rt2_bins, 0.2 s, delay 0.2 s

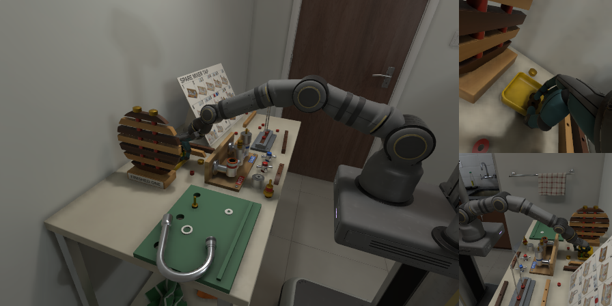R 714 14 21, 3 21 -98, 99 -14 0, 9, tips 14 23 91, 15 53 92, 5 37 56. Base. Camera 303 693 493, 27 -83 -49, -94 -34 6

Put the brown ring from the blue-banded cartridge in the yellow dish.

0 128 128 128 128 128 128 229 128 128 128 128 131 129 128 128 128 128 128 128
